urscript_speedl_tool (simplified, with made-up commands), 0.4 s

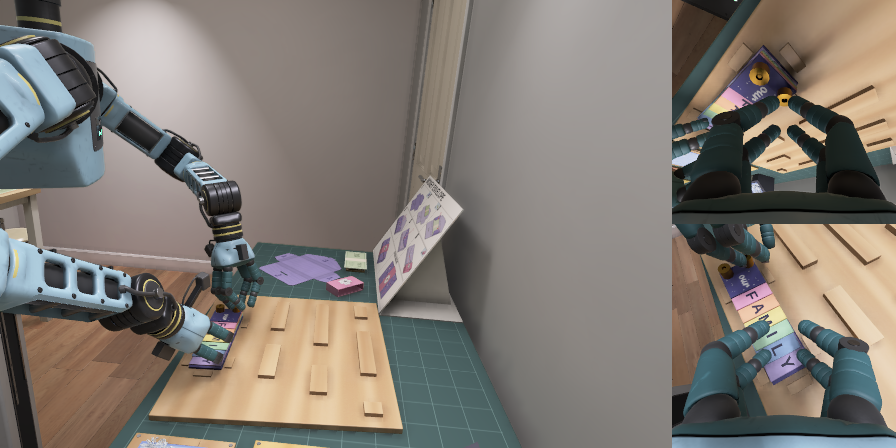R -193 436 654, 30 69 66, 89 5 -46, 29, tips 19 -22 131, 19 23 131, -19 23 131, -19 -23 131. L -170 419 784, 23 95 -19, 66 -1 75, 8, tips 19 12 131, 19 -12 131, -19 -11 131, -19 11 131. Base. Camera 481, 2 29 96, 100 -7 0

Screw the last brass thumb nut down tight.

right: speedl(in_tool([0.000, 0.000, 0.000, 0.00, 0.00, 0.00]), a=5)
right: rq_move(189)
right: set_thumb([0.000, 0.000, 0.000])
right: set_index([0.000, 0.000, 0.000])
right: set_middle([0.000, 0.000, 0.000])
right: set_ring([0.000, 0.000, 0.000])
left: speedl(in_tool([0.011, -0.030, -0.004, 0.68, 0.01, 2.06]), a=5)
left: rq_move(239)
left: set_thumb([0.000, 0.000, 0.000])
left: set_index([0.000, 0.000, 0.000])
left: set_middle([0.000, 0.000, 0.000])
left: set_ring([0.000, 0.000, 0.000])
set_base([0.000, 0.000, 0.000])
